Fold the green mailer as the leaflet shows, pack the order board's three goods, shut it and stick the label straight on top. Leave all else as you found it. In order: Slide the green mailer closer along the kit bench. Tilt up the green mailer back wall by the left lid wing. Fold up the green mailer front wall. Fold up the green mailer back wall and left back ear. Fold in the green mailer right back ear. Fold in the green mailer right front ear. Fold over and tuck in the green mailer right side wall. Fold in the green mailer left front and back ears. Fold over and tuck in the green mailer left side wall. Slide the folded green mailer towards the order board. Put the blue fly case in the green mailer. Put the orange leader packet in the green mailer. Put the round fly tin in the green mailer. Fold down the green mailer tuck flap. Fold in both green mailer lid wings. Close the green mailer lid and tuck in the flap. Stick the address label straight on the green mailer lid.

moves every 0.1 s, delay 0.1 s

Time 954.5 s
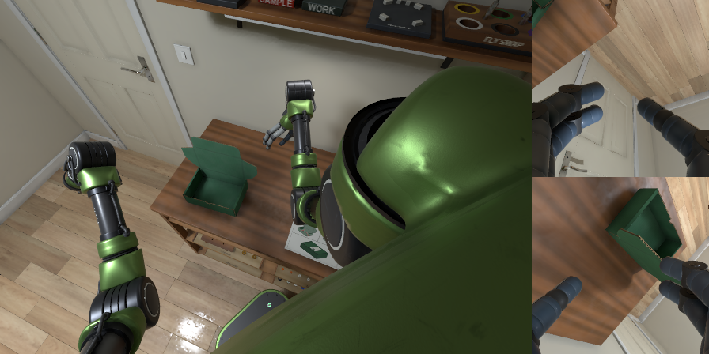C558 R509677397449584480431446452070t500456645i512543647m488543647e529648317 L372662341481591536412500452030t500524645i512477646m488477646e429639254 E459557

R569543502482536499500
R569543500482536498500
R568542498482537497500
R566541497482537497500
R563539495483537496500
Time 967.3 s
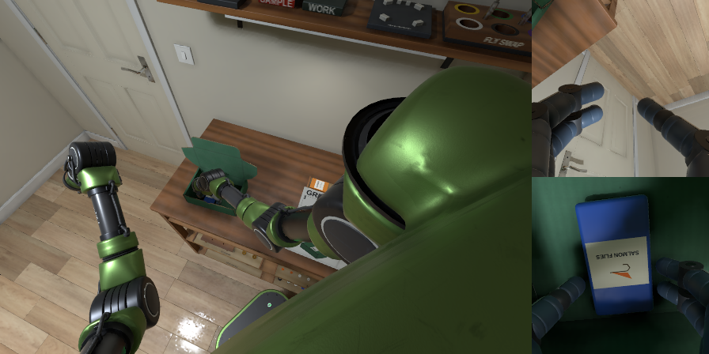C558 R435739371503599510595500470064t500459645i512539647m488541646e506650303 L372662341481591536412500452030t500524645i512477646m488477646e430639254 E459557

R500446499m500499500
R504436498501498499500t500497501i500503500m500500499
R523444494508491495500m500499500
R544457491515484490500i500503500
R564471488519479486500t500499500
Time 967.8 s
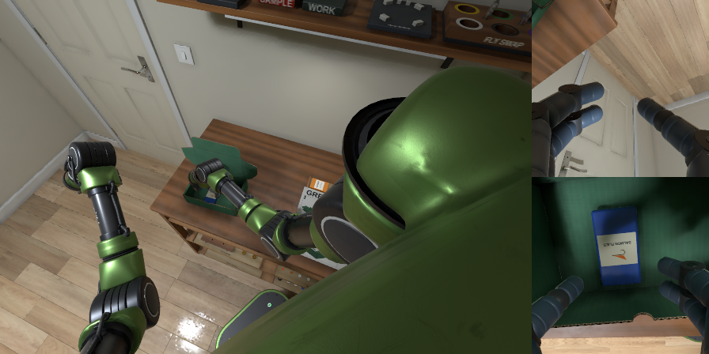C558 R437721371504599513596500472068t500457646i512541647m488543646e512653297 L372662341481591536412500452030t500524645i512477646m488477646e430639254 E459557

R574477489518478485500
R579482492516479485500
R580486496512481486500
R580490501508483486500
R580493507503485487500
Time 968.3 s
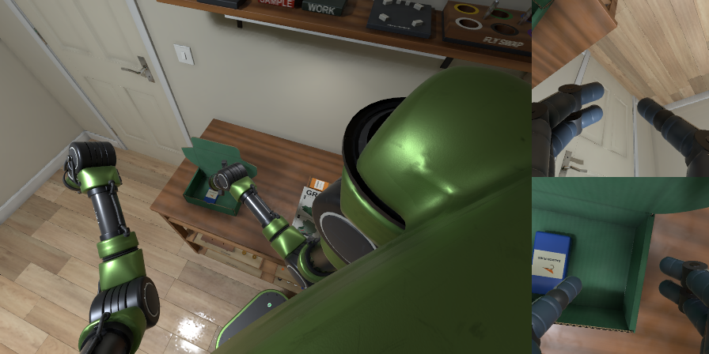C558 R465711368514592538599486499070t500456646i512543647m488543647e529658280 L372662341481591536412500452030t500524645i512477646m488477646e429639254 E459557

R579496514497486487500
R578499521492487487500
R576501528487488488500
R575504534483488489500
R573507539480488491500
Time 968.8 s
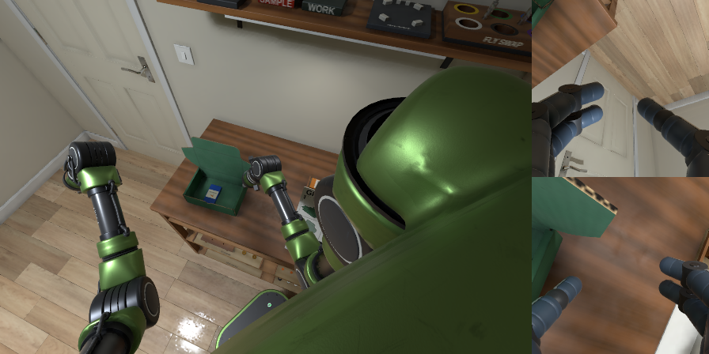C558 R496710375521590538593470519070t500456646i512543647m488543647e532658277 L372662341481591536412500452030t500524645i512477646m488477646e429639254 E459557

R572510541478488492500
R571512541477487495500
R571514540478485498500
R570517536481483502500
R568519531485481505500
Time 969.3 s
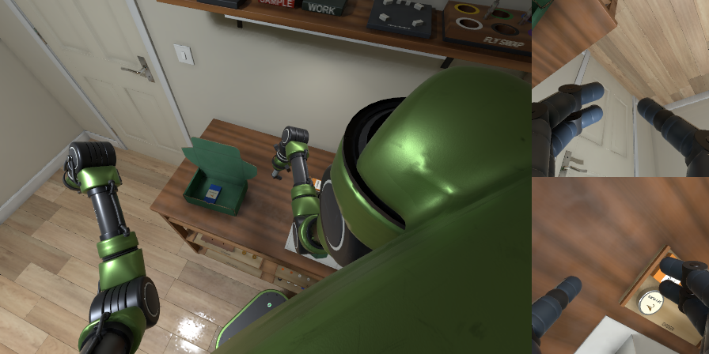C558 R525715391526595516584470544070t500456646i512543647m488543647e531654303 L372662341481591536412500452030t500524645i512477646m488477646e429639254 E459557

R564519523489480509500
R559516516493478512500
R553511508496477514500
R548507503499476515500
R542503498500477515500
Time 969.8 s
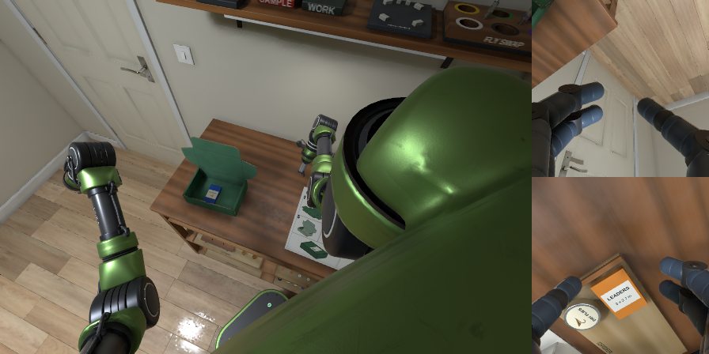C558 R550723401511599506570488570070t500456646i512543647m488543647e542642327 L372662341481591536412500452030t500524645i512477646m488477646e429639253 E459557

R537499495501478514500
R531497493502480513500
R526495492503482512500
R522495491503484510500
R518494492503487508500
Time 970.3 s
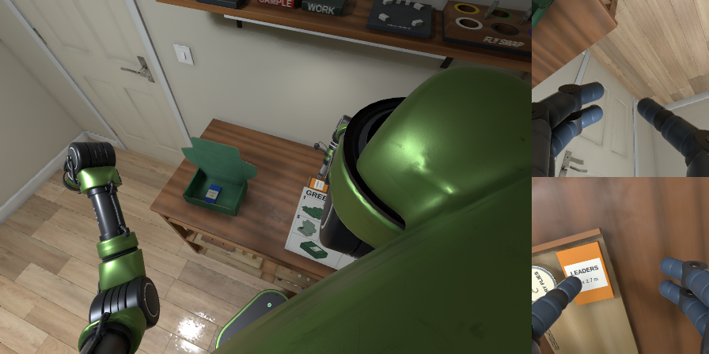C558 R564723400489599507547499588070t500456646i512543647m488543647e553632336 L372662341481591536412500452030t500524645i512477646m488477646e429639253 E459557

R512496493502491505500
hold
R502498497
hold
hold
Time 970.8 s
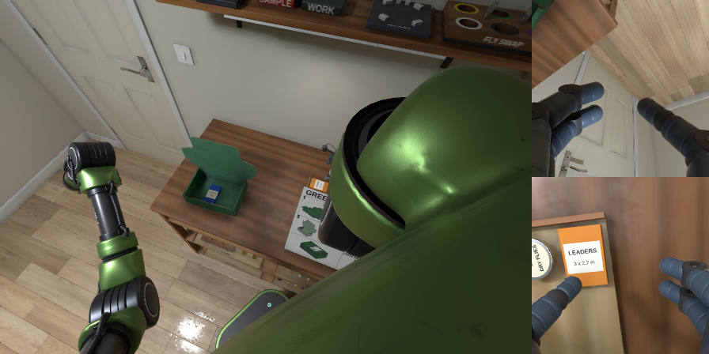C558 R569722399481598508536500593070t500456646i512543647m488543647e557630338 L371662341481591536412500452030t500524645i512477646m488477646e429639253 E459557

hold
R493508485498500496500
R488518473497500491500i500499500
R485525467496500489500t500504500i500497500m500497500
R487525472497499490500t500500499i500499500m500500499
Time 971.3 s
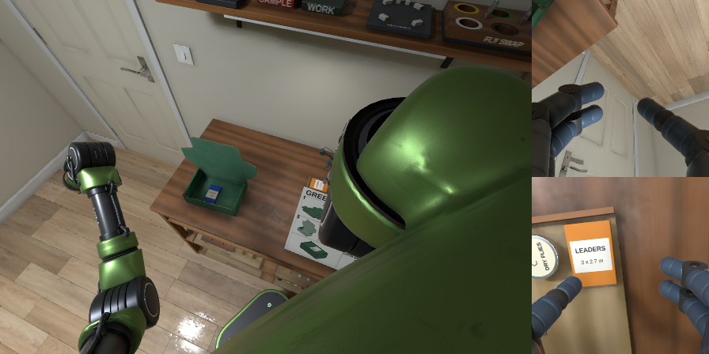C558 R567726394486599505536500593069t500456646i512542647m488543647e555634334 L371662341481592536412500452030t500524645i512477646m488477646e429639253 E459557

R491525481t500504500i500497500m500497500
R495525489498500497500t500504500i500496500m500496500
R499522496t500512500i500488500m500488500
R500517498t500501500i500499500m500499500
R499510497t500507499i500495499m500495499
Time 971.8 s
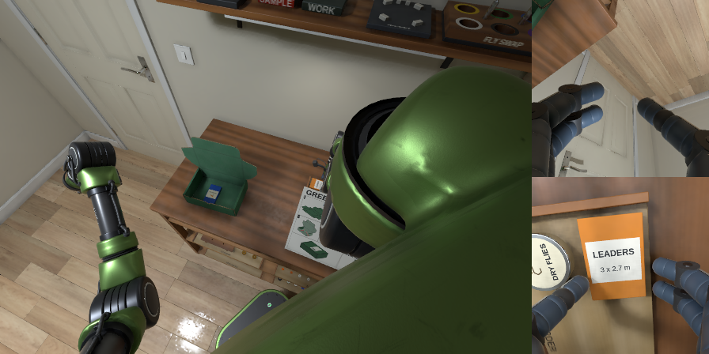C558 R564736389493600502536500593053t500465646i512535647m488535647e551637332 L372662341481591536412500452030t500524645i512477646m488477646e429639254 E459557

R498504495t500499500i500495500m500499500
Ri500495500m500500501
R498499495t500505500i500497500m500496500
R499499496t500513498i500494499m500492499
Rt500517496i500490498m500488498
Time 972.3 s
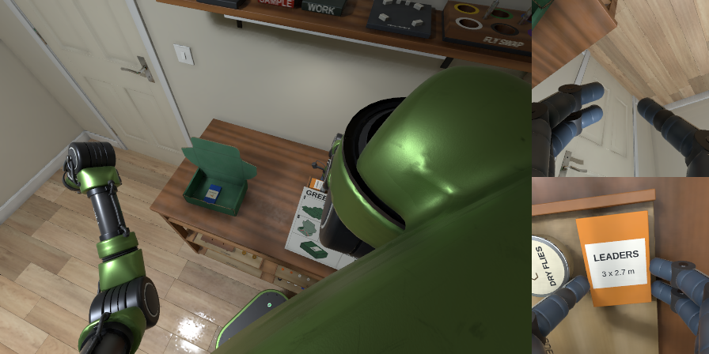C558 R564738388493600502536500593052t500465646i512533647m488535647e552635334 L372662341481591536412500452030t500524645i512477646m488477646e429639254 E459557

Rm500487497
Rt500515496i500486497m500485497
Rt500514497
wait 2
R500487498
R500475499
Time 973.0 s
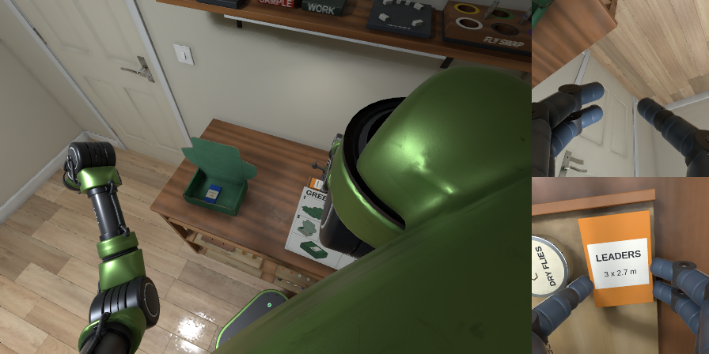C558 R564738388493600502536500593049t500468645i512534646m488534647e552636333 L372662341481591536412500452030t500524645i512477646m488477646e429639253 E459557

R502466506
R505464515
R508467528
R510472537500499500500
R502482531500491500500
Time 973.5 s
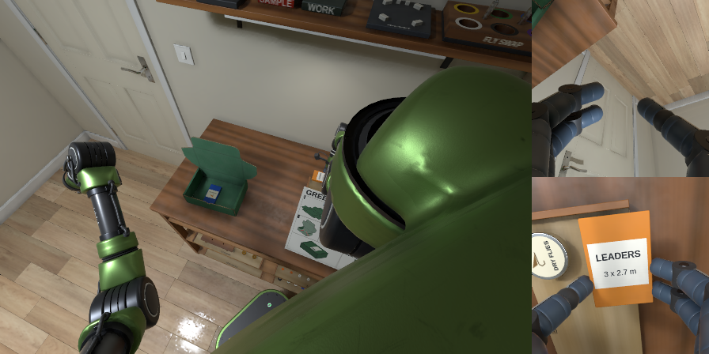C558 R566726394493600502536500593049t500468645i512534646m488534647e551638331 L372662341481591536412500452030t500524645i512477646m488477646e429639254 E459557

R491492518501481500500
R479500505501471500500
R472503498501465500500
R469504496500461500500
R467504494499460500500
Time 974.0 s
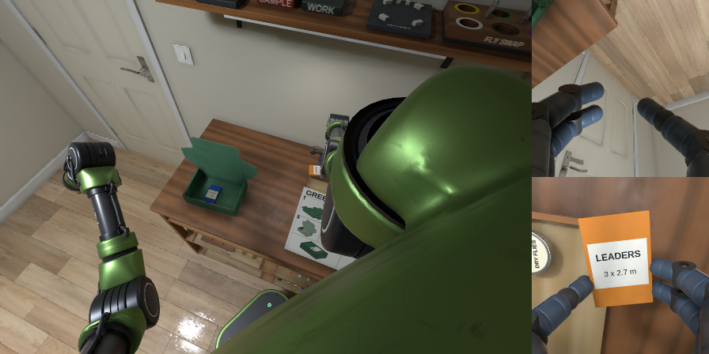C558 R560725400492600501505500600049t500468645i512534646m488534647e549629341 L371662341481591536412500452030t500524645i512477646m488477646e429639253 E459557

R467503495499459500500
R465503493498459500500
R464502491498458500500
R463500489497458500500
R461498486497459500500
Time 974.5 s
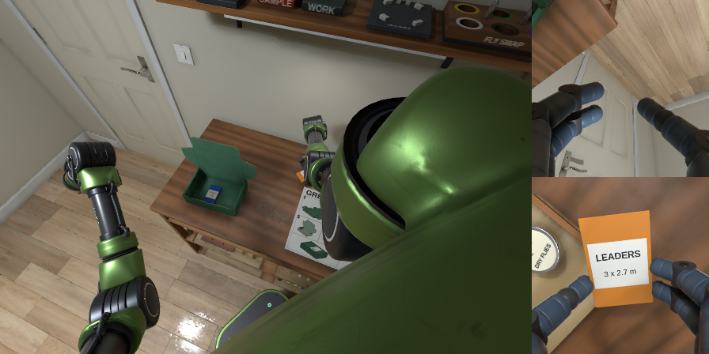C558 R547727397493600494450502586049t500468645i512533646m488534647e538634338 L372662341481592536412500452030t500524645i512477646m488477646e429639253 E459557

R459495484497459499500
R457493479497459499500
R455491476498459499500
R453489470499459500500
R451487465501459501500
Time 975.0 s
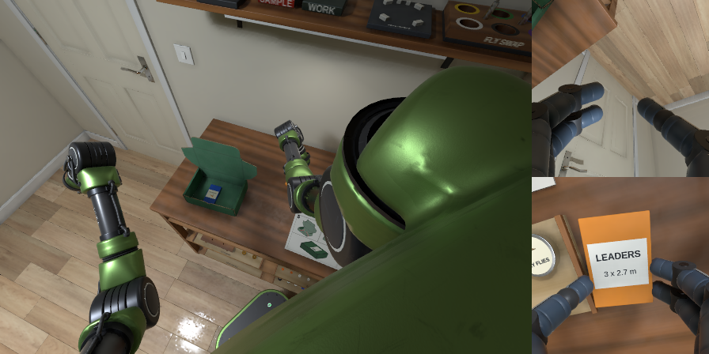C558 R530725390500599488411505545049t500468645i512533646m488534647e527644324 L372662341481592536412500452030t500524645i512477646m488477646e429639253 E459557

R449484460503459502500
R447482457504459502500
R442481457504459502500
R437480459503459502500
R432480463502461501500
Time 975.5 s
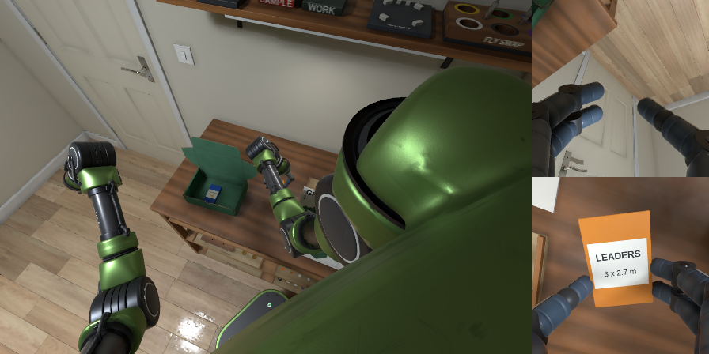C558 R509718375504600493401503489049t500468645i512533646m488534647e523655300 L372662341481592536412500452030t500524645i512477646m488477646e429639254 E459557

R429481468501462500500
R425483475499462498500
R423485483498461497500
R422490493497461496500
R424496503496460496500
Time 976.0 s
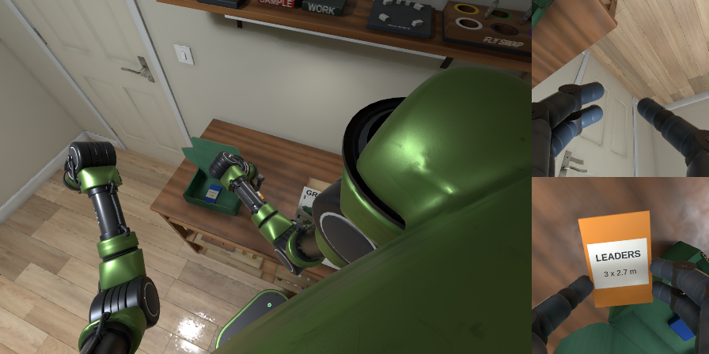C558 R480712365509600496421505439049t500468645i512533646m488534647e520656291 L372662341481591536412500452030t500524645i512477646m488477646e429639254 E459557

R430504516496461498500
R438511526497463501500
R452516530498469505500
R466517527499476508500
R481513518500485507500
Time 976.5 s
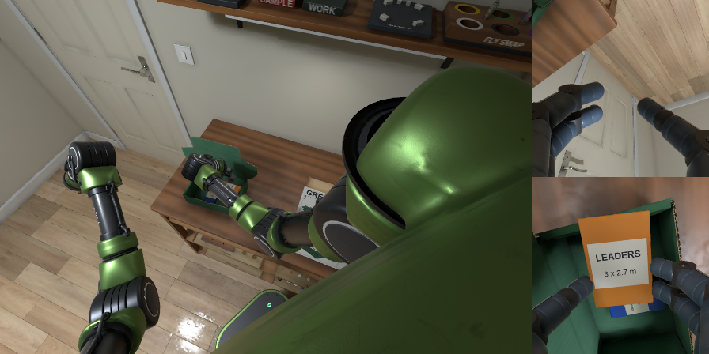C558 R455715372512599497461502408049t500468645i512533646m488534647e506651299 L372662341481591536412500452030t500524645i512477646m488477646e430639254 E459557

R491507510
hold
hold
hold
R501499499500500501500
R501499499
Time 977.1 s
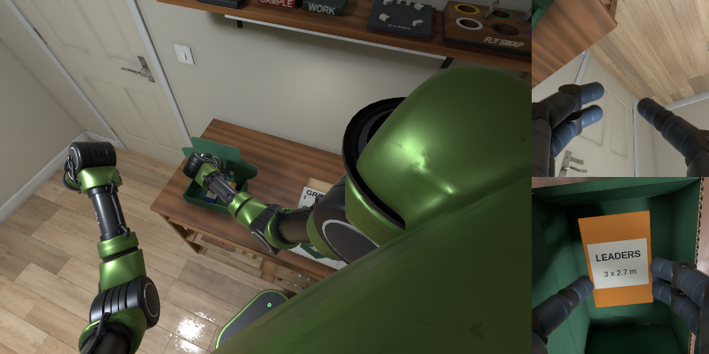C558 R450717375507600498470500405049t500468645i512533646m488534647e504650301 L372662341481591536412500452030t500524645i512477646m488477646e430639254 E459557

hold
hold
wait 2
R501500500
hold
R501500500
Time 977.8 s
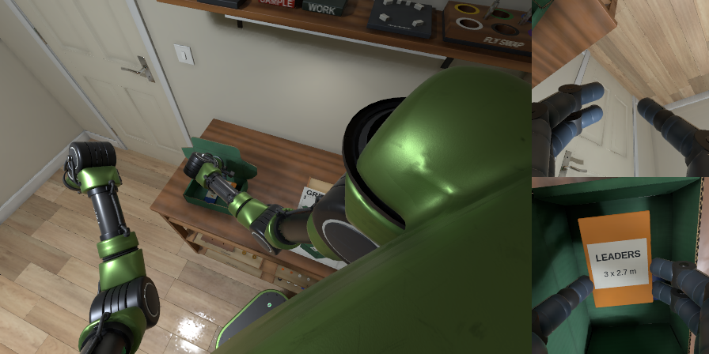C558 R451718375507600498470500405049t500468645i512533646m488534647e505650301 L372662341481591536412500452030t500524645i512477646m488477646e430639254 E459557

hold
hold
R501519499
R500537498
R501548498
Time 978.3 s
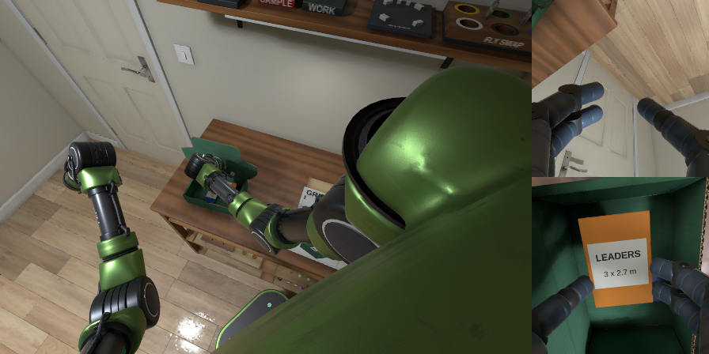C558 R451721376507600498470500405049t500468645i512533646m488534647e505650302 L372662341481591536412500452030t500524645i512477646m488477646e430639254 E459557

R500545498
R500537498
R500529498
R500520498
R501514498t500511498i500490498m500490498
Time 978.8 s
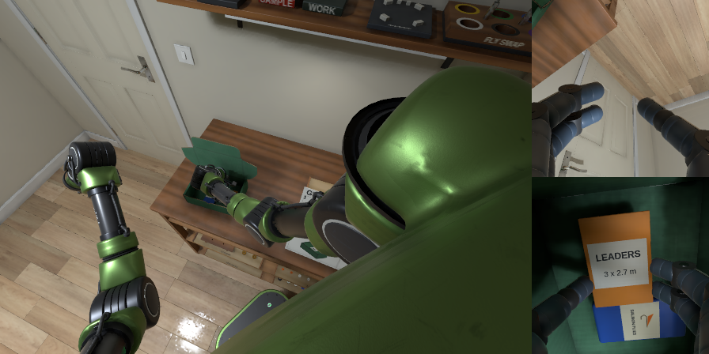C558 R451737375507600498470500405049t500468645i512533646m488534647e501647305 L372662341481591536412500452030t500524645i512477646m488477646e430639254 E459557

R501507499t500504500i500496500m500496500
Rt500499500i500501500m500501500
R501501499500501500500t500498500i500502500m500502500
Rt500498500i500503500m500503500
hold
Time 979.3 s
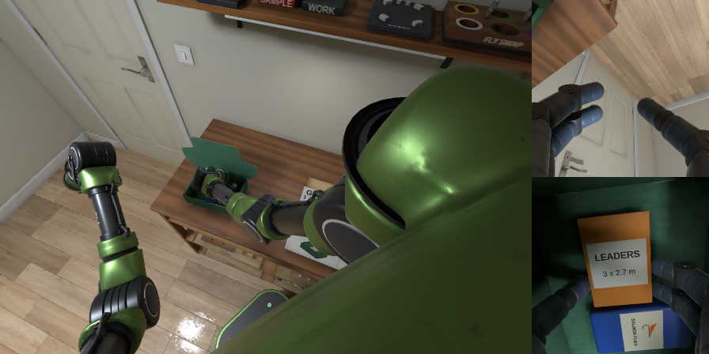C558 R450740376506600498470500405053t500465645i512535647m488535646e499646307 L372662341481591536412500452030t500524645i512477646m488477646e429639254 E459557

Rt500496500i500504500m500506501
Rt500494500m500507501
Rt500495500m500508501
Rt500498500m500509501
Ri500501500m500509501
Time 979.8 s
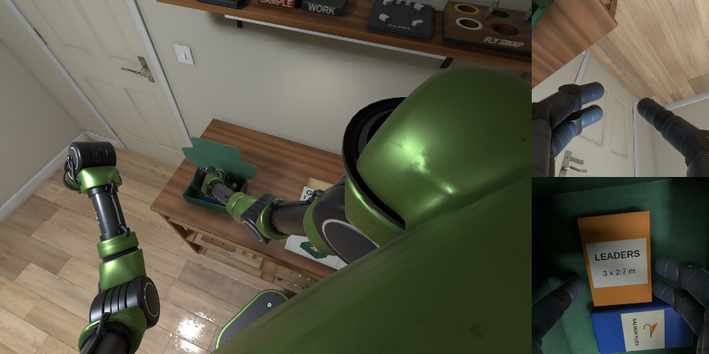C558 R450740376506600498469500405062t500459645i512539647m488537646e499646307 L372662341481591536412500452030t500524645i512477646m488477646e429639254 E459557

Rm500509500
Rm500509500
hold
hold
R501484498
R501467498m500504501
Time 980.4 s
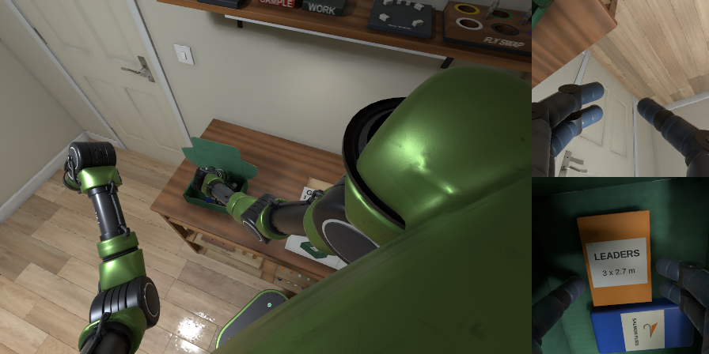C558 R450740376506600498469500405065t500459645i512540647m488543646e499646307 L372662341481591536412500452030t500524645i512477646m488477646e430639254 E459557

R501446498m500497501
R503436496501502500500t500496500i500504500m500498500
R514442484503512503500m500498500
R526455472505524505500t500497500
R541469466506534508500m500499500
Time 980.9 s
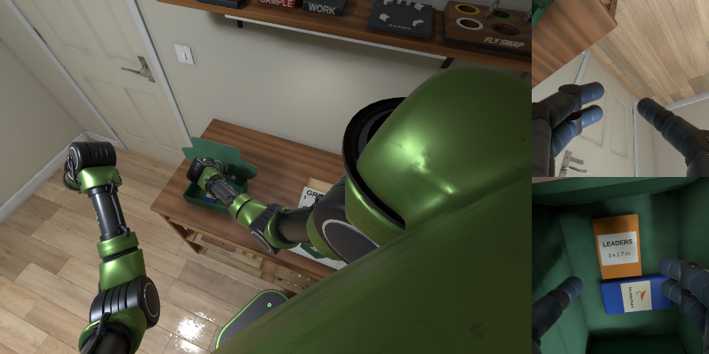C558 R452721375506600499466501406070t500456645i512542647m488544647e506651301 L372662341481591536412500452030t500524645i512477646m488477646e430639254 E459557

R551479469507539510500
R560489478506541511500
R567498487506542512500
R572507496505542512500
R574514504505542511500
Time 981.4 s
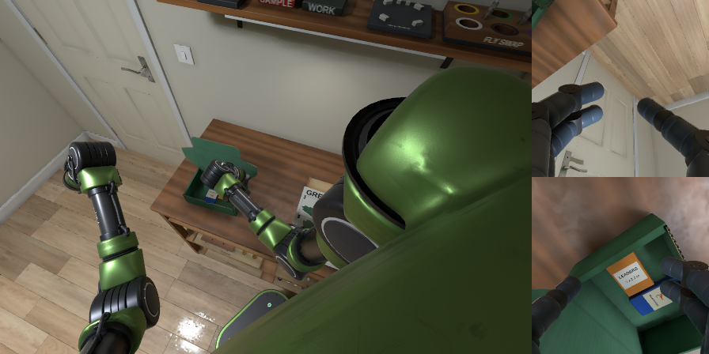C558 R471713365493599508425500434071t500456645i512543647m488544647e522657287 L372662341481591536412500452030t500524645i512477646m488477646e429639254 E459557

R572519511504542510500
R569522517503542509500
R563522522502542507500
R557520528501543505500
R547517534499543503500
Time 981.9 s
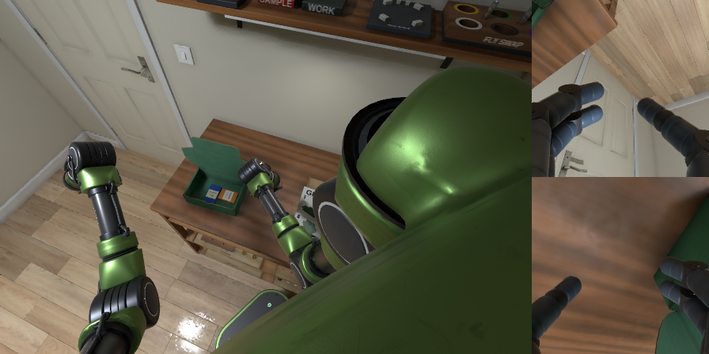C558 R499721370486597519402488487071t500456645i512543647m488544647e530658281 L372662341481591536412500452030t500524645i512477646m488477646e429639254 E459557

R539514538496543502500
R532511542495543501500
R527507544493543501500
R523503544493542500500
R521499542492542500500
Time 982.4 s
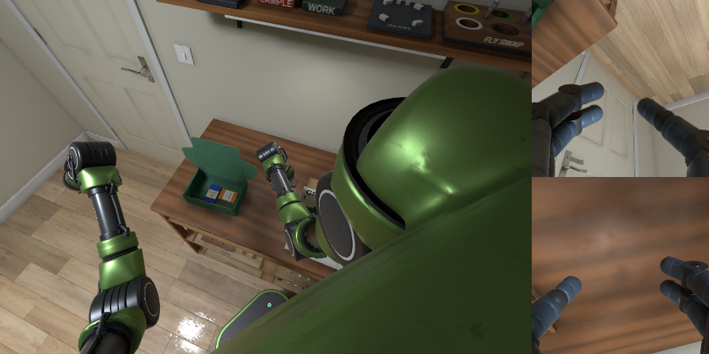C558 R515727386495598521412486545071t500456645i512543647m488544647e526655301 L372662341481591536412500452030t500524645i512477646m488477646e429639254 E459557

R519495538493540499500
R517492534493539499500
R514489527494535499500
R512488522496531498500
R509488516497526498500
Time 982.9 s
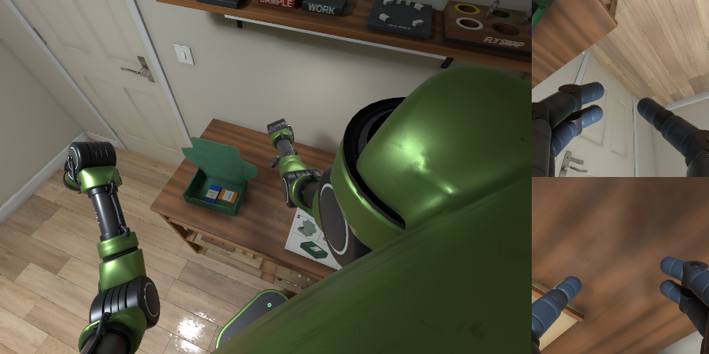C558 R522726402505599511450493586071t500456645i512543647m488544647e524640330 L372662341481591536412500452030t500524645i512477646m488477646e429639253 E459557

R508488512498522498500
R505491507499515499500
hold
hold
hold
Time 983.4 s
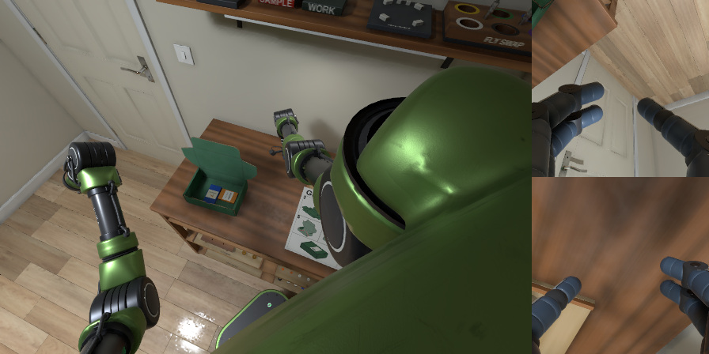C558 R525723407510599506476496597071t500456645i512543647m488544647e525629343 L372662341481591536412500452030t500524645i512477646m488477646e429639253 E459557

hold
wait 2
R500497497
R500497496
hold
hold
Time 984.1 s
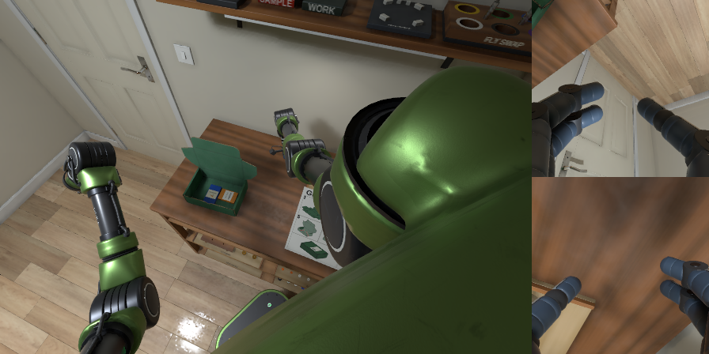C558 R525723407509599506476496597071t500456645i512543647m488544647e525629343 L372662341481592536412500452030t500524645i512477646m488477646e429639253 E459557

hold
hold
B500500499
B504504493
B511511482
B519520469
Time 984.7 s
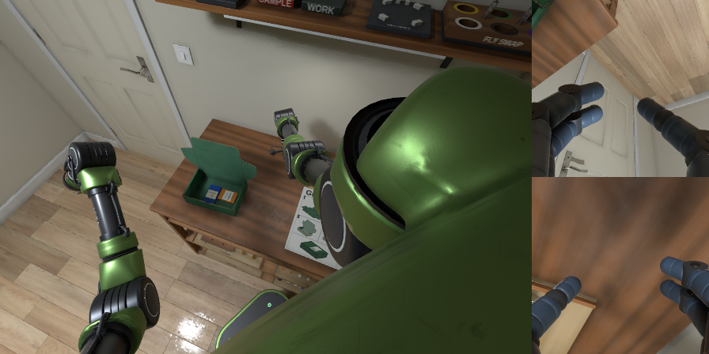C558 R525723407509599506476496597071t500456645i512543647m488544647e524630342 L372662341481591536412500452030t500524645i512477646m488477646e429639253 E459557

B526527456
B533533445
B539538437
B544541431
R501499499 B546543426
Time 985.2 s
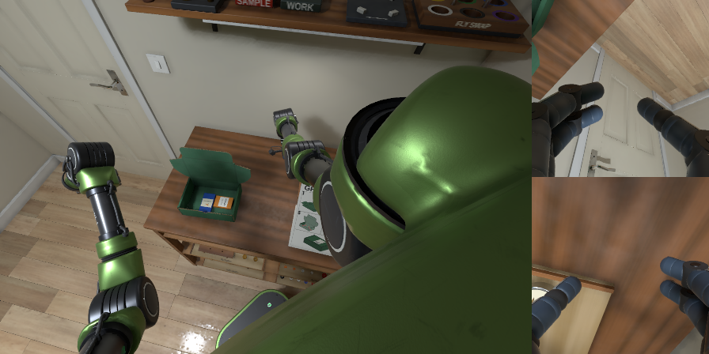C558 R524722407510599506476496597071t500456645i512543647m488544647e524629343 L371662341481591536412500452030t500524645i512477646m488477646e428639254 E459557

B547544424
B546543424
B545541427
B541539433
B536535442
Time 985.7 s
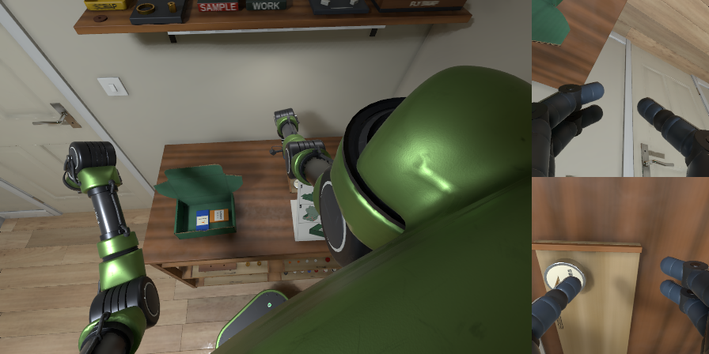C558 R525722407510599506476496597071t500456645i512543647m488544647e525629343 L372662341481592536412500452030t500524645i512477646m488477646e430639254 E459557

B529529451
B522522462
B514515475
B507507489
hold
